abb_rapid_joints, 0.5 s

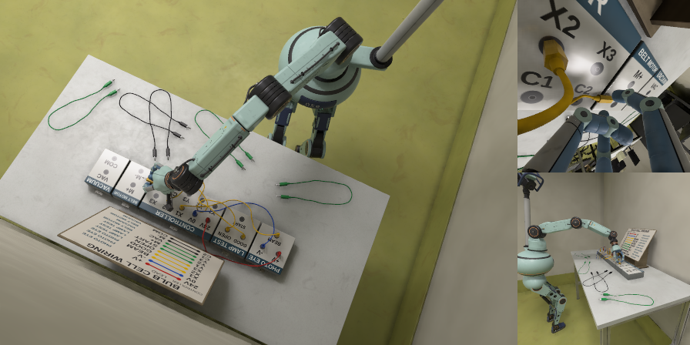R joints 39 65 43 -32 56 83, 472 -573 71, -16 -53 -83, -21 -81 55, 34, tips 0 28 102, 20 11 147, -20 12 147. Torso joints 269. Base. Camera 871 -331 1531, -31 8 -95, -9 99 11
MoveAbsJ [39.3,65.5,43.5,-31.8,55.7,82.6], vmax, fine, tool0;
g_MoveTo 33.6;
Set_thumb [0.0,28.3,102.5];
Set_index [19.8,11.1,146.9];
Set_middle [-20.3,11.7,146.7];
Set_torso [269.2];
Set_base [0.0,0.0,0.0];

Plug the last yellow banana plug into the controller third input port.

MoveAbsJ [39.2,66.5,43.6,-32.2,54.8,83.3], vmax, fine, tool0;
g_MoveTo 32.5;
Set_thumb [0.0,28.1,102.3];
Set_index [20.7,11.9,146.9];
Set_middle [-16.7,9.7,147.2];
Set_base [0.0,-0.1,0.0];
